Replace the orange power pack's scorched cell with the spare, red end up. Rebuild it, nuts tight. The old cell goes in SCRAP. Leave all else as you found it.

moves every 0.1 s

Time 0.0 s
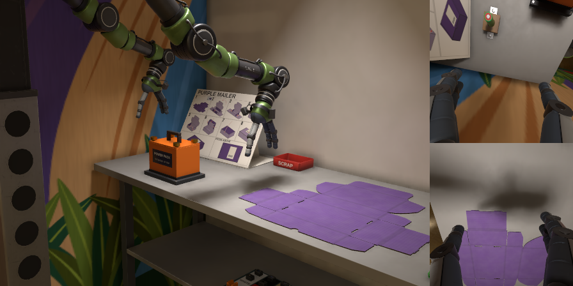C513 R537586614500600500562500578126t500425646i512574647m488574647e482501577 L434574718500600500438500421126t500575645i512426647m488426647e395481670

R499499499 L497498497
hold
hold
hold
R498498499
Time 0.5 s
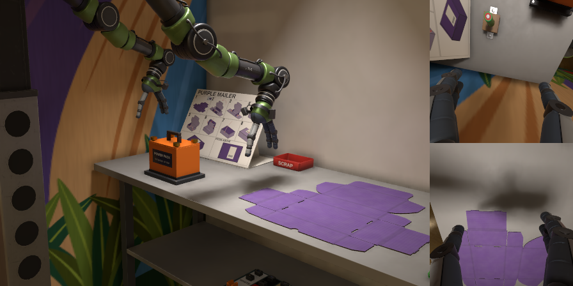C513 R537586614500600500562500578126t500425646i512574647m488574647e483501577 L434574718500600500438500421126t500575645i512426647m488426647e396480670

hold
hold
hold
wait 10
R499499500t500501500i500499500m500499500 L498498498501500499500t500499500i500501500m500501500
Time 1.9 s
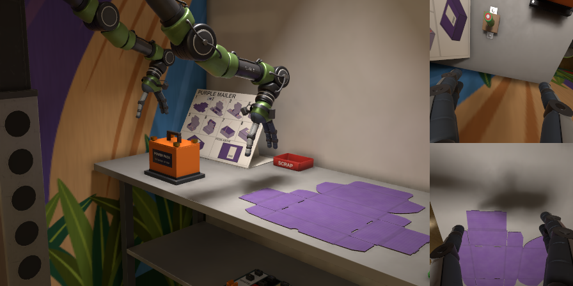C513 R537586614500600500562500578126t500425646i512574647m488574647e482501577 L434574718500600500438500421126t500575645i512426647m488426647e396480670

R503500502502500498500t500509500i500491500m500491500 L498498498503500497500t500491500i500509500m500509500
R507501505503499496500t500512500i500488500m500488500 L497498497504500497500t500488500i500512500m500512500
R510502507505499494500t500511500i500489500m500489500 Lt500489500i500511500m500511500
R510502508505499494500t500510499i500490499m500490499 Lt500489500i500511500m500511500
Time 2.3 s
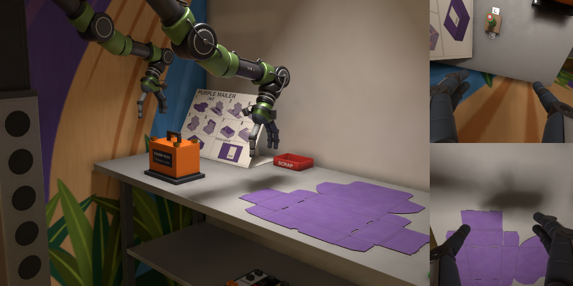C513 R539587616504600503561495579106t500438646i512561647m488561647e483501577 L433574717502600503438504421107t500562646i512439647m488439647e392490665

R507501506504499495500t500511500i500489500m500489500 Lt500489500i500511500m500511500
Rt500511500i500489500m500489500 Lt500489500i500511500m500511500
Rt500512500i500488500m500488500 Lt500489500i500511500m500511500
Rt500511500i500489500m500489500 Lt500489500i500511500m500511500
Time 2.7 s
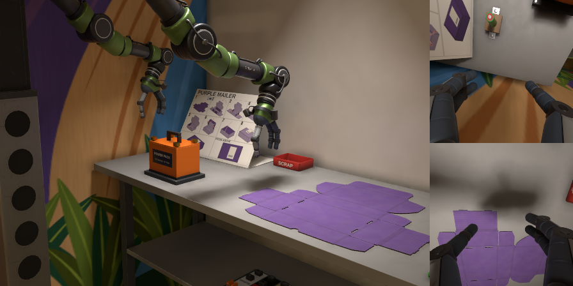C513 R541587617507600506561491579078t500452646i512547647m488547647e483501577 L433574717502600503438504421080t500549646i512452647m488452647e391491664

R499499499t500511500i500489500m500489500 Lt500489500i500511500m500511500
Rt500512500i500488500m500488500 Lt500489500i500511500m500511500
Rt500512500i500488500m500488500 Lt500489500i500512500m500512500
Rt500512500i500488500m500488500 Lt500488500i500512500m500512500
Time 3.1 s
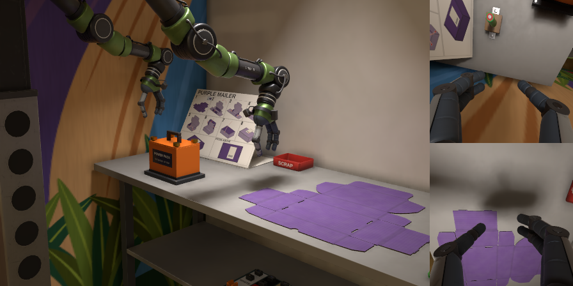C513 R541587617507600506561491579050t500466646i512533647m488533647e483501577 L433574717502600503438504421053t500535646i512466647m488466647e391491664

Rt500512500i500488500m500488500 Lt500488500i500512500m500512500
R498498499t500512497i500491498m500491498 Lt500494499i500505499m500505499
R497498498t500504500i500496500m500496500 Li500502500m500502500
R497498498t500511497i500491498m500491498 Lt500492498i500506499m500506499
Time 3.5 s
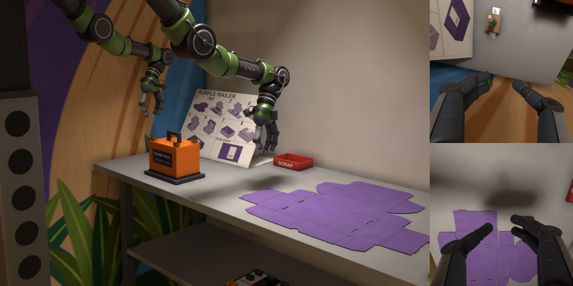C513 R541587617507600506561491579030t500477645i512524646m488524646e482501577 L433574717502600503438504421037t500527645i512473647m488473647e391491664

Rt500499501i500501501m500501501 Lt500477492i500518495m500518495
Ri500501501m500501501 Lt500498501i500503500m500503500
hold
hold
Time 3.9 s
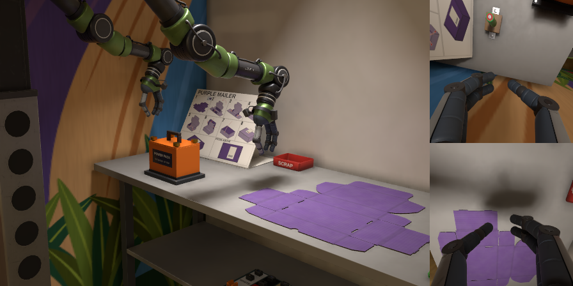C513 R541587617507600506561491579029t500477645i512523647m488523647e482502577 L433574717502600503438504421025t500521645i512479646m488479646e391491664

R504494511502506493500 L504505495504493499500
R510488523504513486500 L509511490509484498500t500502500
R513481536507521479500 L513516482513475496500
R512476543510527476500 L514516475515469495500
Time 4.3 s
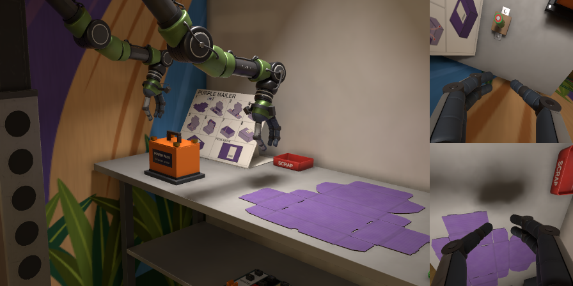C513 R544584624522597508569478569030t500476645i512523647m488523647e480503578 L437577715503599513453513413029t500524646i512478646m488478646e390496660

R507473545512532476500 L511514467513465494500
R501471544514535477500 L508510460511462494500
R492472539516537480500 L503506452508461493500
R484473535517538483500 L499502445505460493500
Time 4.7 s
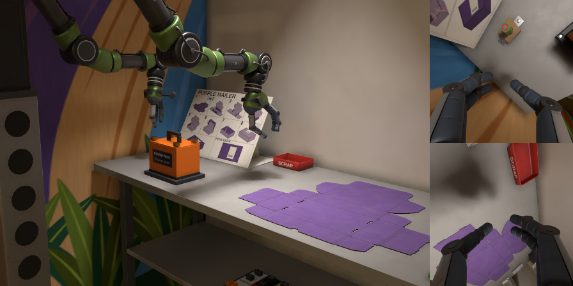C513 R545575638548587508580452535030t500476645i512523647m488523647e472507578 L440581703501596526491526404030t500524646i512478646m488478646e382510645

R475476529519539488500 L494497439501461493500
R466479524519539492500 L490492435498462492500
R457483519520539496500 L487488433495464493500
R449487514520539499500 L485486433492467493500
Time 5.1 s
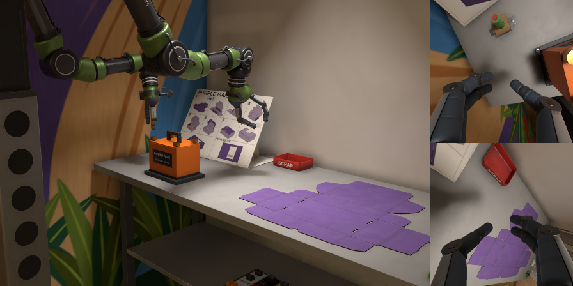C513 R535568646559581503581442490030t500476645i512523647m488523647e463513576 L437579683498597525532524409030t500524646i512478646m488478646e370520629

R441491509520539504500 L484483434490470494500
R435494505519539508500 L483480435489472494500
R431496500518538511500 L482478436487475495500
R428499496517536514500 L482476438487477496500
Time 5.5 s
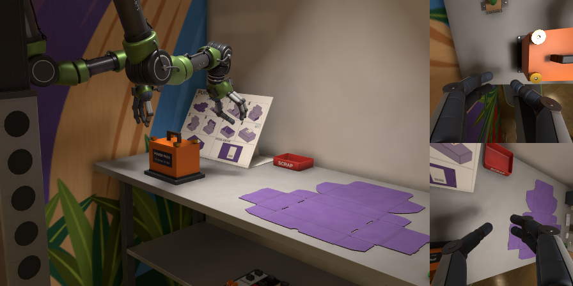C513 R518567647553585497573452451030t500476645i512523647m488523647e453519569 L433573665498599514557513419030t500524646i512478646m488478646e357525617

R426500493516533516500 L483477443487481497500
R425501491514531518500 L484478452488484497500
R426501488512529520500 L489485467491489498500
R427500486511527521500
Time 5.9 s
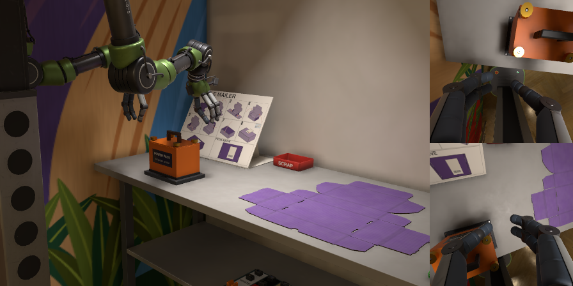C513 R491567644533594495555477419030t500476645i512523647m488523647e443523559 L428566648500600501572500431030t500524646i512478646m488478646e348526609

R427499485510525522500 L497497493
R429498483508523522500
R435496483506520521500
R443495484505517519500
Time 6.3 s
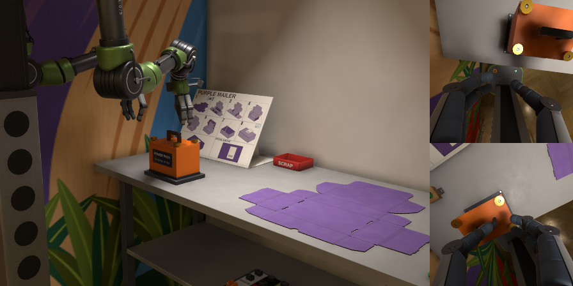C513 R472567640512599498538493408030t500476645i512523647m488523647e436526547 L428566647500600499573499432030t500524646i512478646m488478646e347526608

R461496488503512513500
L500499499
hold
hold
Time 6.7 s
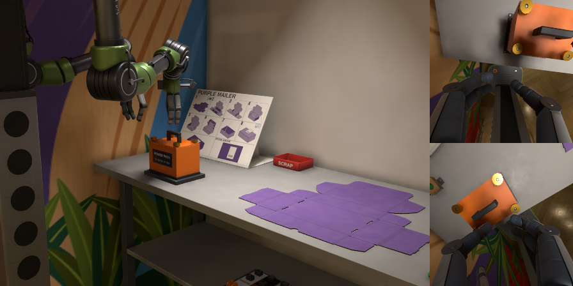C513 R462566637501600500529500404030t500476645i512523647m488523647e433526542 L428566647500600499573499432030t500524646i512478646m488478646e347526608

R499500499500500501500
R499499499
R499499499
hold
hold
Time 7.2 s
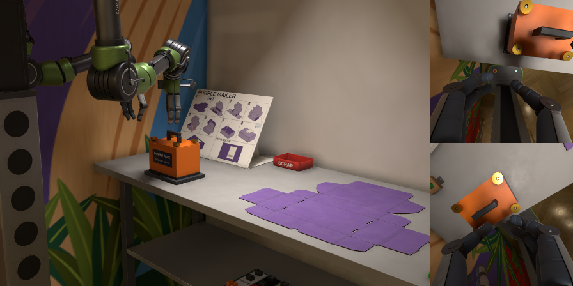C513 R462566637500600500529500404030t500476645i512523647m488523647e433526542 L428566647500600499573499432030t500524646i512478646m488478646e347526608

R500500500 L499499499
L498499499
hold
hold
hold
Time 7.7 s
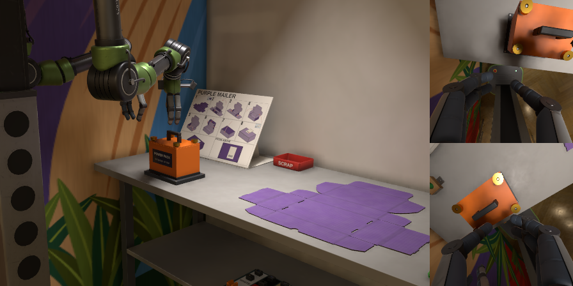C513 R462566637500600500529500404030t500476645i512523647m488523647e434526542 L428566647500600499573499432030t500524646i512478646m488478646e347526608

B501500499
B508501492
L500500499 B521502480
B533504469
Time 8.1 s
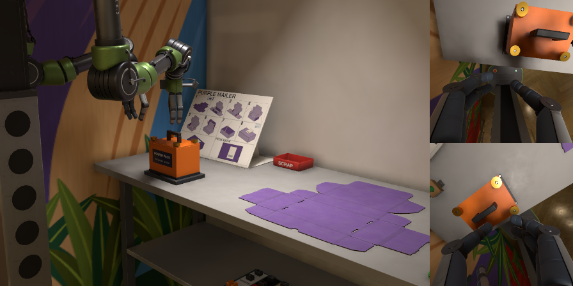C513 R464566637500600500528500404030t500476645i512523647m488523647e435526544 L430565647501600500572499431030t500524646i512478646m488478646e350526612

B539504464
B537504466
B528503474
B513502487
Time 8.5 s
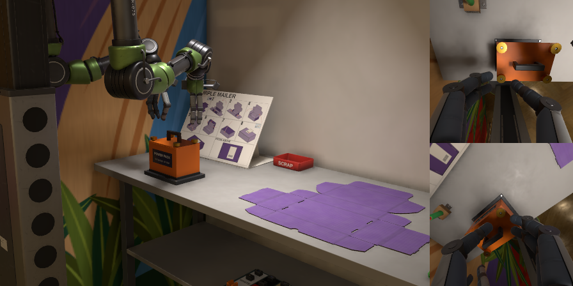C513 R483567643499600499517499401030t500476645i512523647m488523647e442526551 L451567657500600499564499423030t500524646i512478646m488478646e364526627

hold
hold
hold
hold
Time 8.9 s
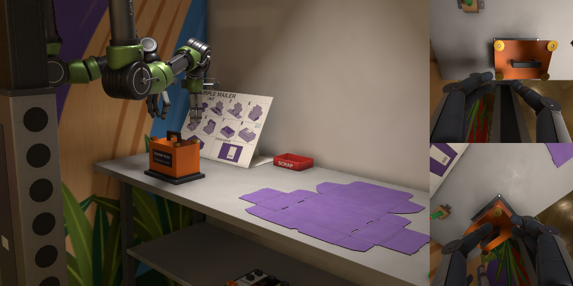C513 R481565640500600500517500401030t500476645i512523647m488523647e442526550 L448565654501600500564499423030t500524646i512478646m488478646e364526627

hold
hold
hold
hold
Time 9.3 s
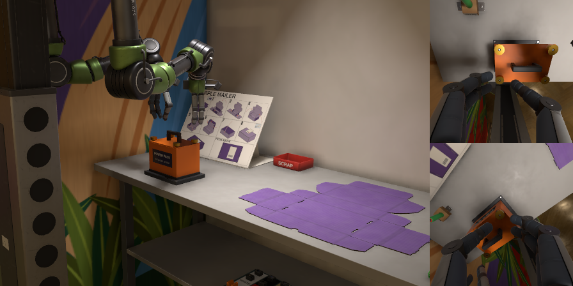C513 R483567642500600499517500401030t500476645i512523647m488523647e442526551 L451566656500600499564499423030t500524646i512478646m488478646e365526628

hold
hold
hold
hold
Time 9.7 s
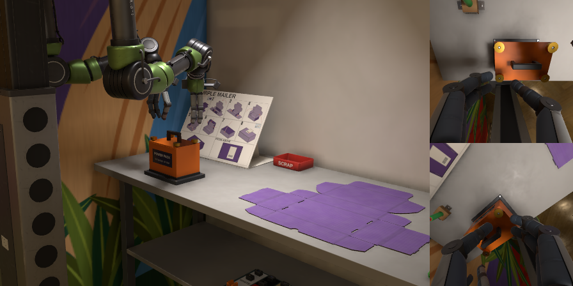C513 R482566641500600500517500401030t500476645i512523647m488523647e442526551 L449566655500600500564499423030t500524646i512478646m488478646e364526627

hold
hold
hold
R498499498 L498499498
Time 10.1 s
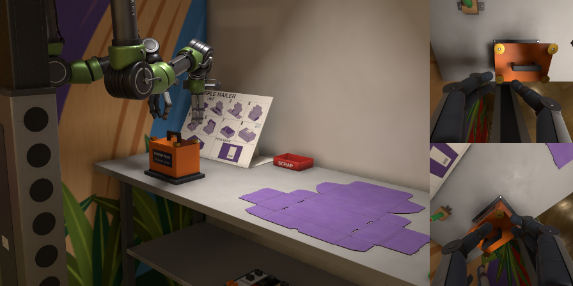C513 R482566642500600500517500401030t500476645i512523647m488523647e442526551 L450566656500600499564499423030t500524646i512478646m488478646e365526627

hold
hold
R498506502500507500500 L497503497500507500500
R497513504500515500500 L494507495500514500500
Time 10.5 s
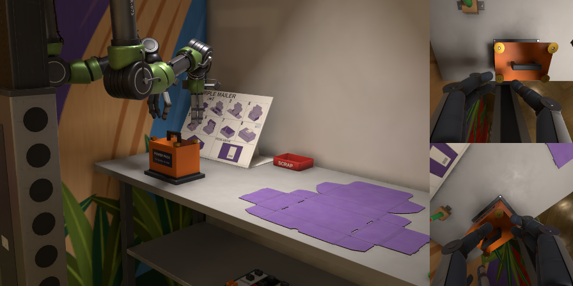C513 R482567642500600500515500401030t500476645i512523647m488523647e442526551 L450566655500600499563499422030t500524646i512478646m488478646e365526627

R496519505500521500500 L492510493500520500500
R495522504500524499500 L491511493500522500500
R496523502501524499500 L491511493501523499500
R497523501501524499500 L491512493501523497500
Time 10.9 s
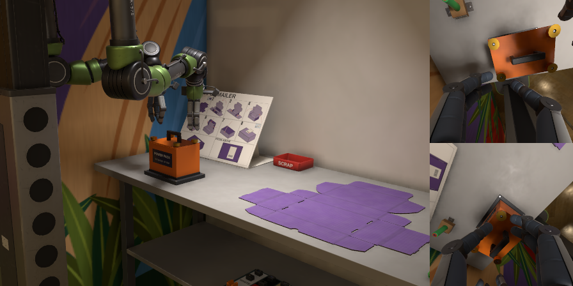C513 R481573643500600499491499400030t500476645i512523647m488523647e441526549 L447569654500600500544500410030t500524646i512478646m488478646e365526628

R499524500501520500500 L491512493502524495500
R499525500500515500500 L491513493503524492500
R499523499500509500500 L492513493504523491500
R499518499 L492514493505523491500
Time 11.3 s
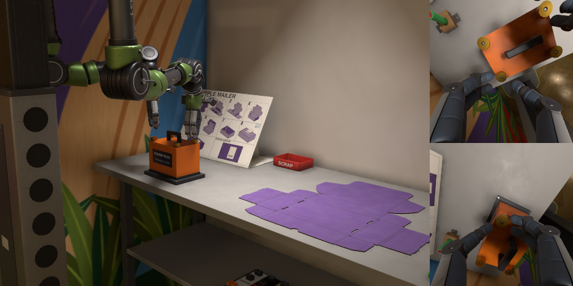C513 R481581643500600500473500404030t500476645i512523647m488523647e440526548 L445574652508600502520500402030t500524646i512478646m488478646e362526626

R499511499 L494514495505523493500
L495515496505522496500
L497517497503518499500
L498519498501512503500
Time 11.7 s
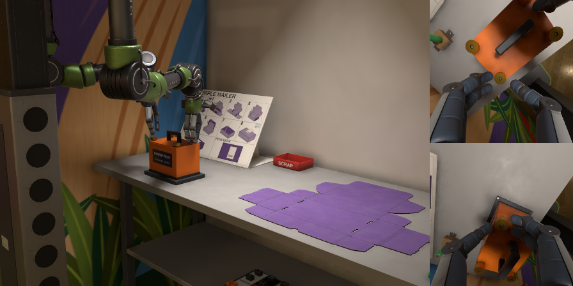C513 R481584643500600500472500404030t500476645i512523647m488523647e440526548 L444578650514599504496505400030t500524646i512478646m488478646e360526625

L500518499498507509500
L501516500496503514500
L501510500497501513500
L500505500498500508500
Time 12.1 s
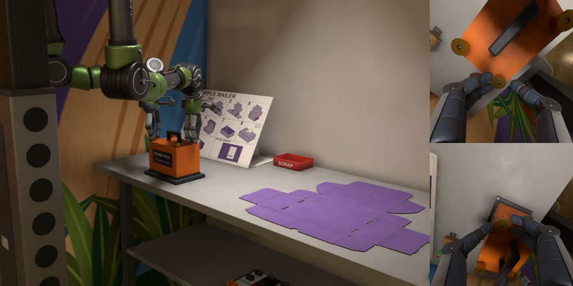C513 R481584643500600500472500404030t500476645i512523647m488523647e440526548 L444584650503600501490501401030t500524646i512478646m488478646e367526628

L499501499
hold
L499499499
hold
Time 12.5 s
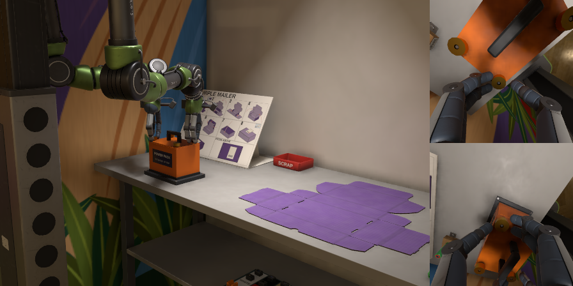C513 R481584643500600500472500404030t500476645i512523647m488523647e440526548 L444584650500600500490500401030t500524646i512478646m488478646e368526629

hold
R500500500
hold
hold
hold
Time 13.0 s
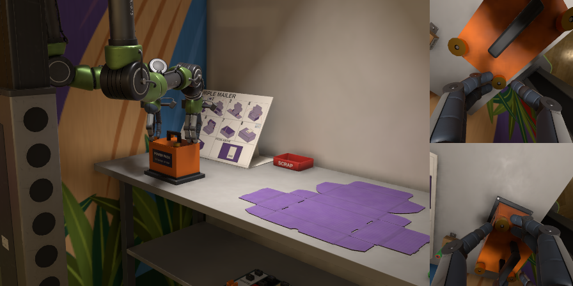C513 R481584643500600500472500404030t500476645i512523647m488523647e440526548 L444584650500600500490500400030t500524646i512478646m488478646e368526629

R500500500500500499500t500504500i500495499m500495499 L499500500500498500500t500496500i500504500m500504500
R501500500t500505500i500494499m500494499 L500500501500497500500t500495500i500505500m500505500
Rt500505500i500494500m500494500 Lt500495500i500505500m500505500
R501500500500497500500t500502500i500499500m500499500 L500500500500495500500t500499500i500501500m500501500
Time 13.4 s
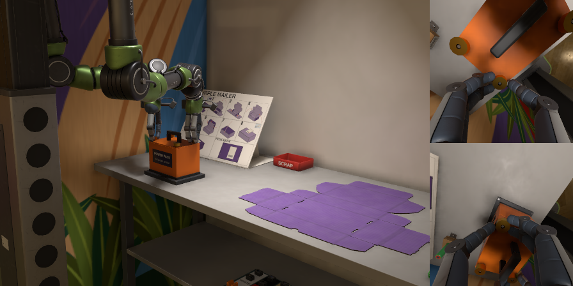C513 R481584644501600500472500404020t500481645i512518647m488518647e440526548 L444584651500600500492500400021t500519646i512481647m488482647e368526629

R500500500500480500500t500508497i500494498m500494498 L500500500500480500500t500495498i500503499m500503499
R499499499500461500500t500514494i500489496m500489496 L500500499500461500500t500489495i500509497m500508497
R499499500500446500500t500518492i500486495m500485495 L500499500500447500500t500482492i500514495m500514495
R499499500501439500500t500517492m500486494 L500499499500439500500t500483492i500513495m500514495
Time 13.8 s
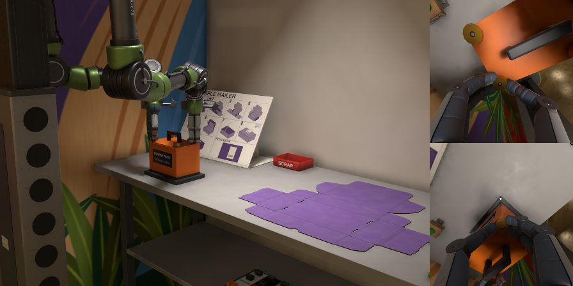C513 R481584643501600499502499400014t500484644i512515645m488516646e441526550 L444585651500600500524500403015t500516644i512484646m488484646e364526627

R499498500501436500500t500517493i500488496m500486495 L500498500500436500500t500482493i500514495m500514495
R499498500501435501500 L500498500500435499500
R499498500501434501500i500489496m500487495 L499498500500435499500
R499498500501437501500t500512495i500492497m500490497 L499498500500439499500t500487495i500510497m500509497
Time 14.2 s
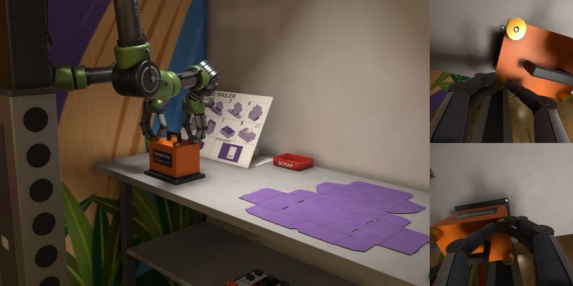C513 R481584643501600499565499424014t500484644i512514645m488516646e446525557 L444585651499600500580501440014t500516644i512485646m488486645e354526622

R499498500501453501500t500504498i500497499m500497499 L499498500500454499500t500495498i500503499m500503499
R500498500500475501500t500499500i500501500m500501500 L499499499500476498500t500501500i500499500m500499500
R500499500500507501500t500498500i500502500m500502500 L499499499500507499500t500502500i500498500m500498500
R500499500500534500500t500497500i500503500m500503500 L499499499500534499500t500503500i500497500m500497500
